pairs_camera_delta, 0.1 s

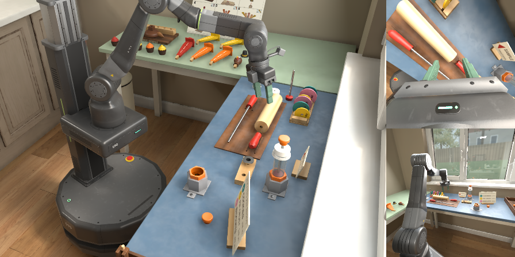R 254 -114 1362, 22 82 53, 45 40 -80, 58. Camera 852, 0 -81 -58

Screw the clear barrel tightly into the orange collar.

position x=+18 y=-36 z=+38 rotation rx=-0.5 ry=-9.7 rz=-4.5
